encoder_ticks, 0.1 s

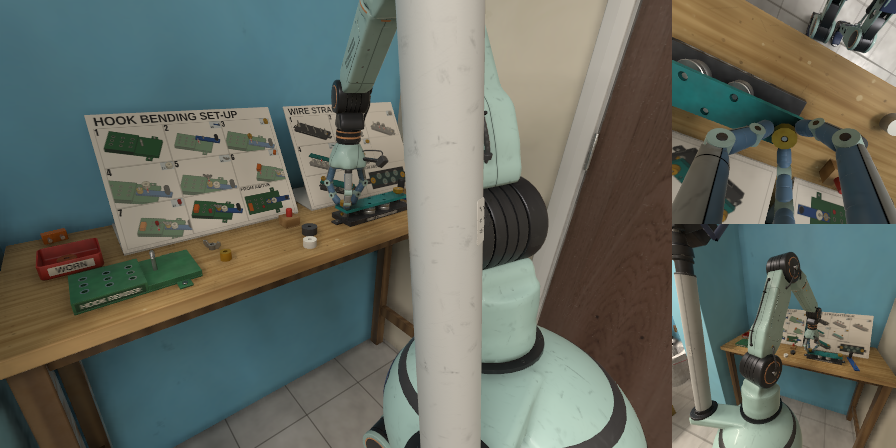R joints 31 12 112 7 46 -108, 357 -221 57, 1 -1 -100, 30 96 -1, 29, tips 0 -22 147, 20 12 147, -20 12 147. Torso joints 200. Base. Camera -162 439 364, 59 -70 -41, -76 -65 2
2400,2189,3324,2128,2570,817,29,0,-22,147,20,12,147,-20,12,147,200,0,0,2048

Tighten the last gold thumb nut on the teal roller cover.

2400,2189,3324,2128,2570,835,11,0,-16,147,16,9,147,-17,10,147,200,0,0,2048
